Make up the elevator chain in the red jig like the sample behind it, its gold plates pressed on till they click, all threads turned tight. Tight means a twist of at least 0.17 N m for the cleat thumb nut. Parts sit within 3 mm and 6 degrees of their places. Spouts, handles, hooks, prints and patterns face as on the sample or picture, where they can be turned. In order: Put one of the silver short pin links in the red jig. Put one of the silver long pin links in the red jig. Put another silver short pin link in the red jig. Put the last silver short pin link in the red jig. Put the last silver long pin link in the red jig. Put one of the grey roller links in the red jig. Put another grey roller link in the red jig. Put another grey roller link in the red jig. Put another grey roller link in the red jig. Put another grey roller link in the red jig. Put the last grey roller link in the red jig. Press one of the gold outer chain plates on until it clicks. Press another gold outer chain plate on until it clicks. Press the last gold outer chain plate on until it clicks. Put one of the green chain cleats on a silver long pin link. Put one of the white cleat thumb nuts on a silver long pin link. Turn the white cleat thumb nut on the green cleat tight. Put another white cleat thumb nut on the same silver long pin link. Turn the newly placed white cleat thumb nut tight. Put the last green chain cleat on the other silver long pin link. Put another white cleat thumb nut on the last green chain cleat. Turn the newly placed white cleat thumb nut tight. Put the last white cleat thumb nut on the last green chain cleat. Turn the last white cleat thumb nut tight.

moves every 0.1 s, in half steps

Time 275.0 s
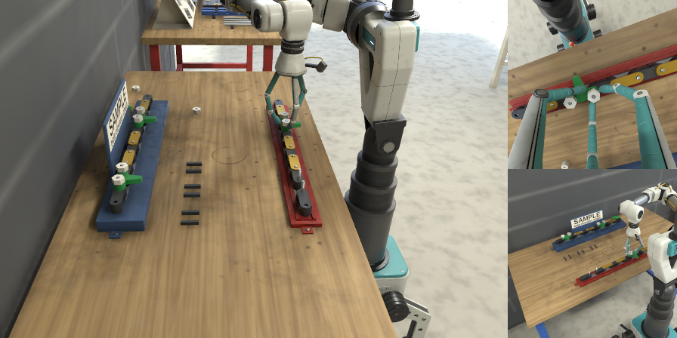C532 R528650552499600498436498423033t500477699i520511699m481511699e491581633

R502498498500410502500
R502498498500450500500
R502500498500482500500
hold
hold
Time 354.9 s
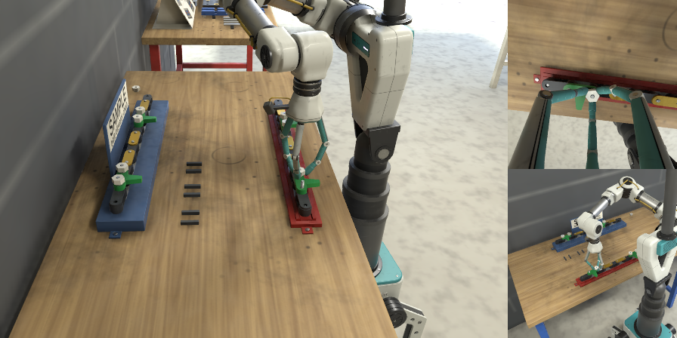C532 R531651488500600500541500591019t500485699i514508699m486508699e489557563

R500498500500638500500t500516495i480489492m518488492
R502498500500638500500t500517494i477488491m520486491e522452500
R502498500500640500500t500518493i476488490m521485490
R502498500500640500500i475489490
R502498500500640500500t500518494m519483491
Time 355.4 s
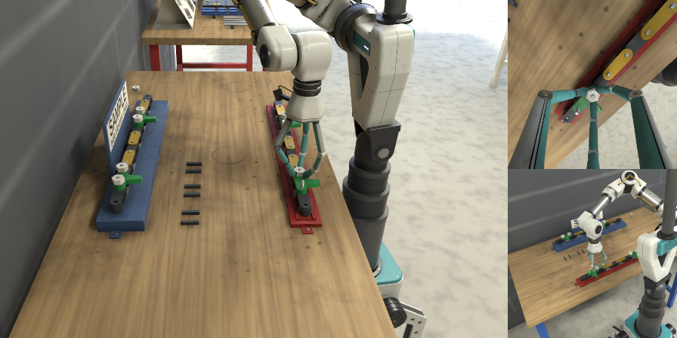C532 R531651488500600500599500515018t500485699i516506699m489510699e494548563

R502498502500640500500i474491490m518482491
R502498502500640500500i472493490m516480491
R502498502500616500500
R502498500500500500500i470495489m514477491
Ri469497489m512476491
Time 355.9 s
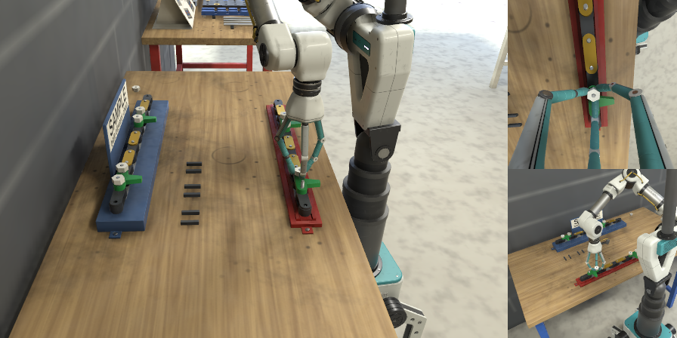C532 R531651487500600500589500455019t500485699i518504700m491511699e500540562

Rt501517494i467499489m511475491
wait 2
Rt501516495i473492490m516480491
Rt500508498i486498496m507490497
R502498500t500499500i500501500m499500500
Ri501501500m499500500
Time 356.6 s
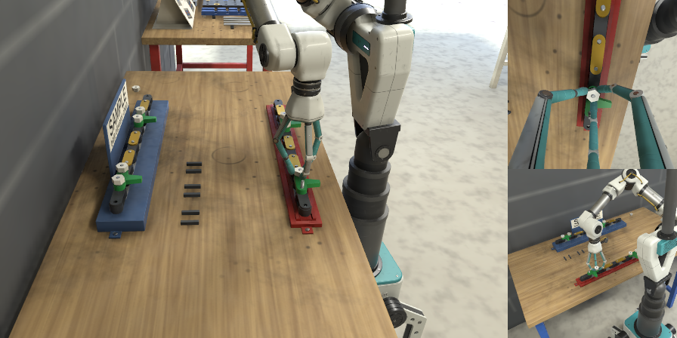C532 R531651488500600500594500466021t500484699i517507700m488511699e498542562

Rt500499500i501501500m498500500
Rt500498500i501501500m498500500
Rt500497500i502502500m497501500
Rt500492500i505504500m492502500
Ri504504500
Rm495501500
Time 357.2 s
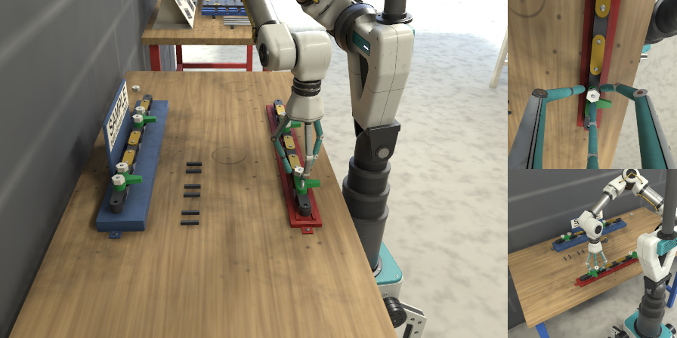C532 R531651488500600500594500465037t500475699i523512700m479513699e498542562

Ri500502499
R502488500
R500472502
R486458519
R465452543
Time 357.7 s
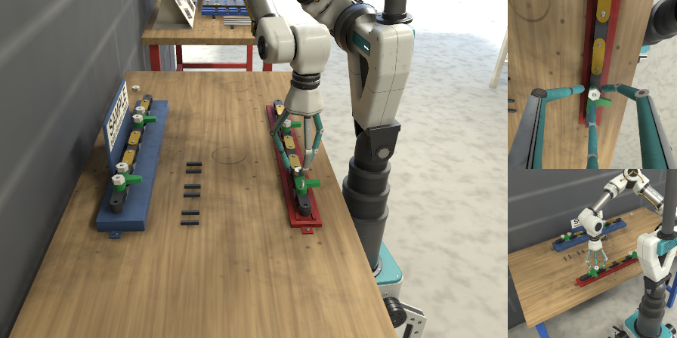C532 R530646489500600500594500465038t500475699i522513699m478513699e498540564

R442460570
R426474591
R417488602500502500500
R412498605
R412502605
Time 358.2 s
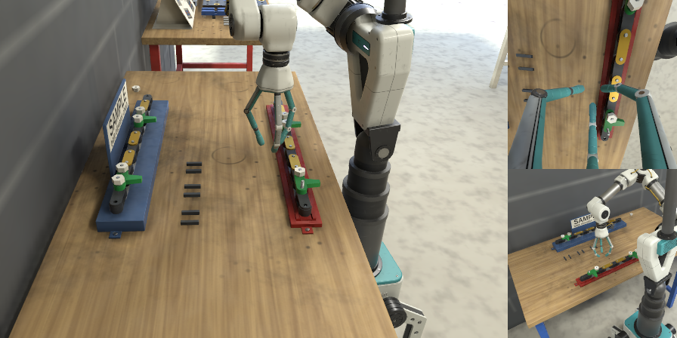C532 R515642506500600499594499465038t500475699i522513699m478513699e491539587

R412504605502502500500
R415506604e489516622
R415504604
R413504603502502502500
R413504603
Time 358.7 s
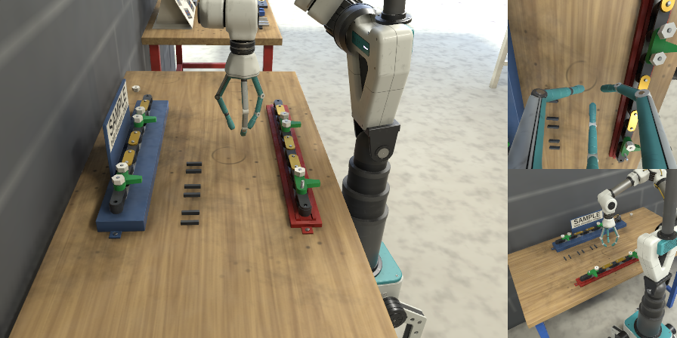C532 R494644531500600499593499464038t500475699i522513699m478513699e489543613

R413504603
R413504603502502500500
R413504603e519530603
R413504603
R415504604
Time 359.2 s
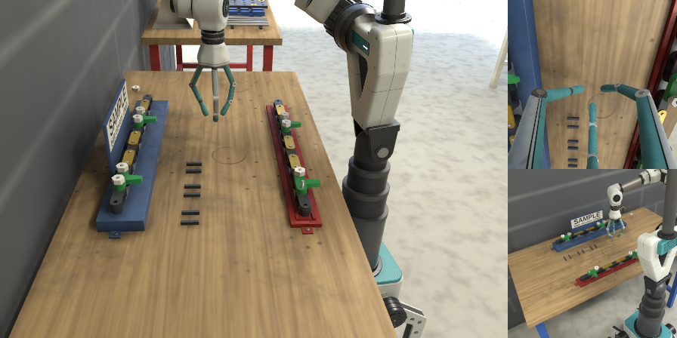C532 R476645553501600499593499463038t500475699i522513699m478513699e492549636

R415504604502502502500
R412504605
R412502605
R415502604502502500500e524528557
R415502604e525526553
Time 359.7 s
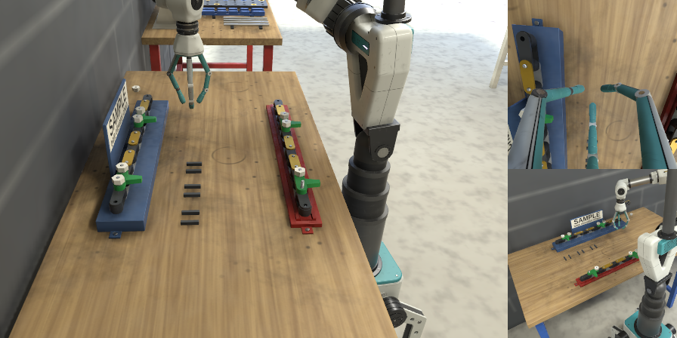C532 R457646575500600499592499462038t500475699i522513699m478513699e497556652

R413504603e521524545
R413504603500502502500
R413504603
R413502603502502502500e507536527
R413502603502502502500e502544522
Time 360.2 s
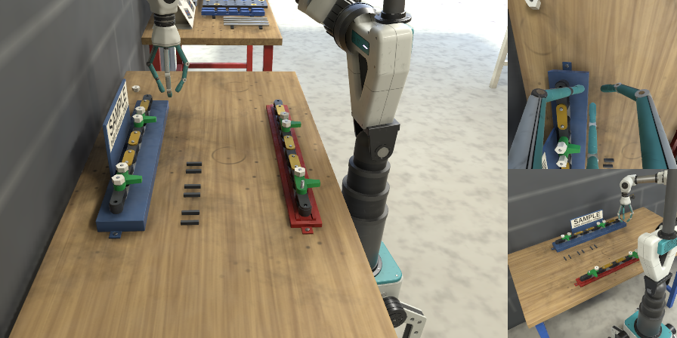C532 R438647597500600499592499461038t500475699i522513699m478513699e501562660

R413504603e499536514
R414504606
R414502606502502500500
R415502604
R413504601502502502500
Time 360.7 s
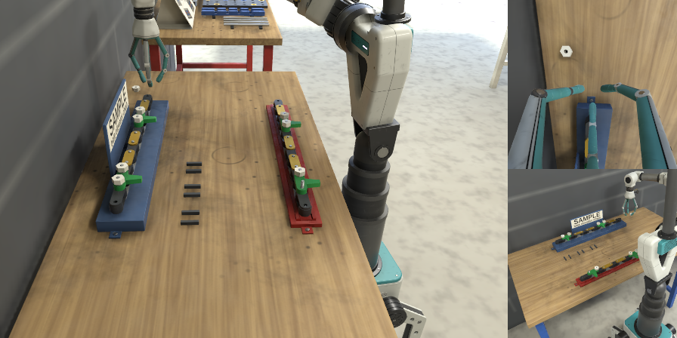C532 R419648620501600499591499460038t500475699i522513699m478513699e499568660

R415510600502502502500
R419518596
R435526578
R456534554
R479532530
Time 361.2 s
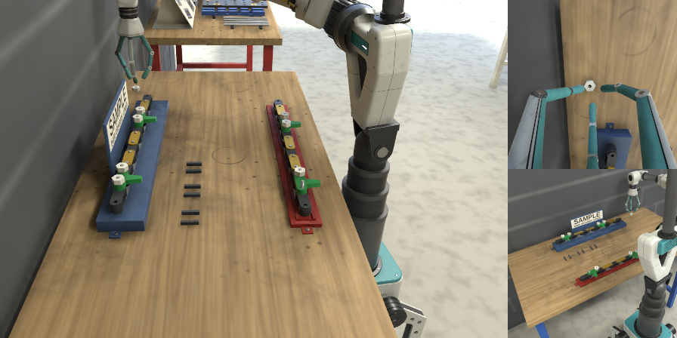C532 R404654637501600499591499459038t500475699i522513699m478513699e493574654

R493524511
R500514502
hold
hold
hold
hold
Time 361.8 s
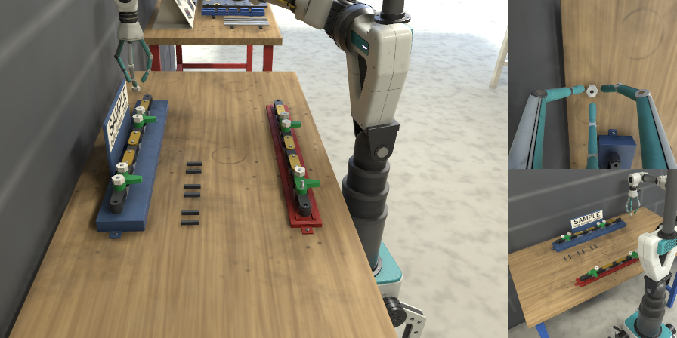C532 R404657638500600500591500459038t500475699i522513699m478513699e492576654

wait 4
R504496498
R504494496
hold
hold
hold
R504498498
R502508496
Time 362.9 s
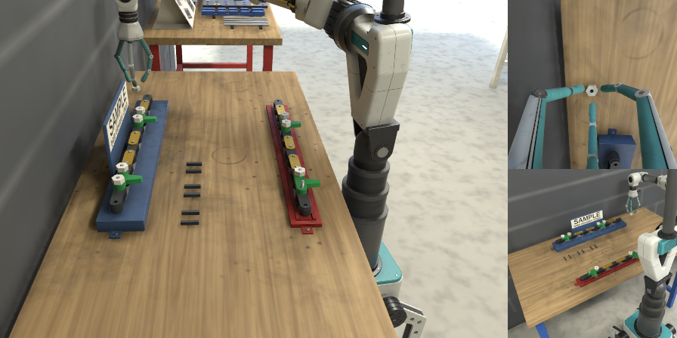C532 R404657637500600500591500459038t500475699i522513699m478513699e492576654

R502518496
R502526496
R502526496
R502520496
R502514498
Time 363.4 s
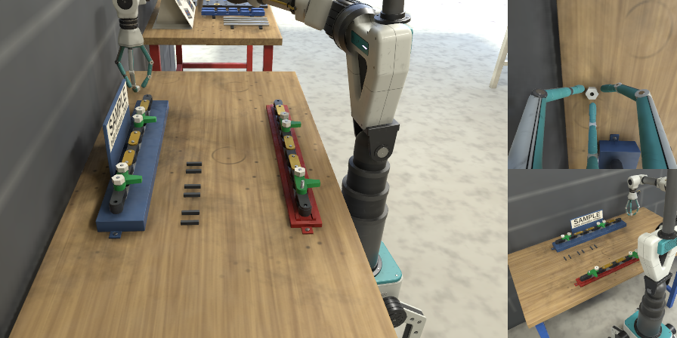C532 R404662637500600500591500459038t500475699i522513699m478513699e492578654

R502508498
hold
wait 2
Rt500502500i498499500m502498500
Rt500505500i497498500m503497500
Ri497498500m504497500
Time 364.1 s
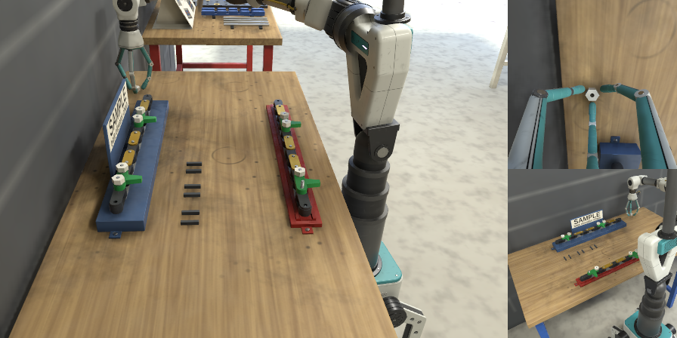C532 R403663637500600500591500459034t500477699i521512699m480512699e492579654

Rt500505500i497498500m504498500
Rt500505500i497498500m504498500
Ri497498500m504498500
Rt500505500i497498500m504498500
Rt500505500i497498500m504498500
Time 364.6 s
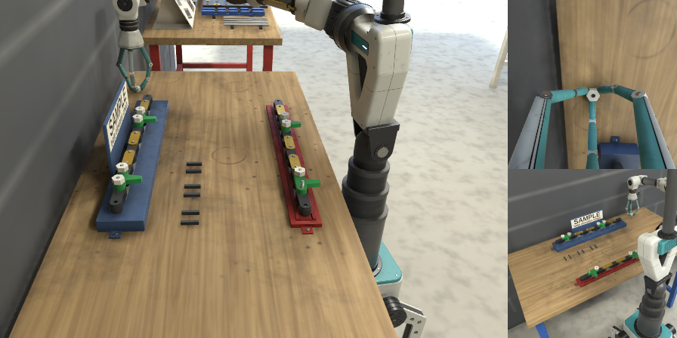C532 R403663637500600500591500459022t500484700i517509699m485509699e492579654

Rt500503499i496498499m504497499
Rt500509496i487493495m512492495
Rt500515494i479488492m520487491
Rt500516494i478487491m522487490
R504494498
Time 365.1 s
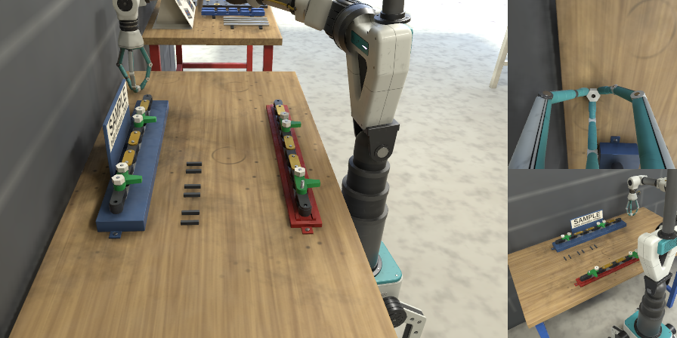C532 R403663637500600500591500459018t500486699i515509699m487508699e492579654

R504486498
R504470496500496500500
R509448491500488500500
R518428482500476500500
R539420456500460500500e517456512
